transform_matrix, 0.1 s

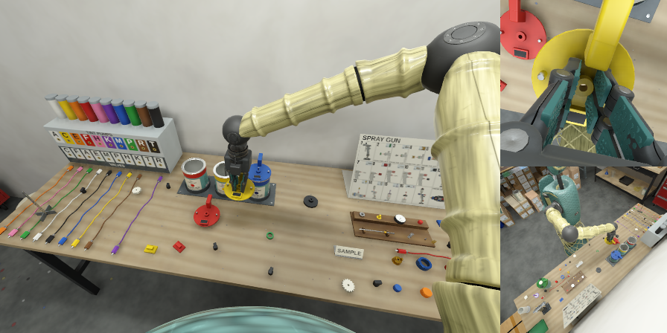R 664 35 231, 0 1 -100, -20 -98 -1, 18. Base. Camera 132 -1 817, 73 0 -68, -1 -100 0
matrix: 0.980 -0.199 -0.001 0.664 -0.199 -0.980 0.007 0.035 -0.003 -0.007 -1.000 0.231; gripper: 0.018
base: 0.000 0.000 0.000

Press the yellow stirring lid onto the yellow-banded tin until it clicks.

matrix: 0.981 -0.192 0.001 0.714 -0.192 -0.981 0.008 0.054 -0.001 -0.008 -1.000 0.249; gripper: 0.000
